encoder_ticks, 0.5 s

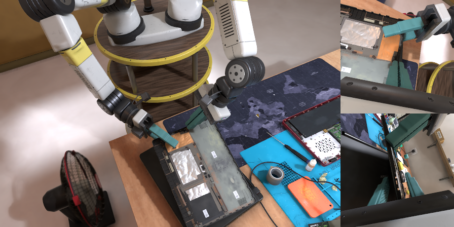R joints 21 56 8 119 124 62 -87, 679 -62 112, 73 64 -24, 29 3 96, 40. L joints -12 49 -15 86 38 62 83, 633 10 138, -17 -50 -85, -94 -17 29, 3. Camera 1109 -110 781, -64 8 -76, 22 97 -8
2285,2689,2140,3399,3456,2752,1058,40,1917,2611,1872,3028,2476,2758,2988,3

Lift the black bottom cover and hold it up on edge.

2286,2688,2139,3400,3455,2752,1059,0,1917,2611,1873,3028,2477,2758,2988,0
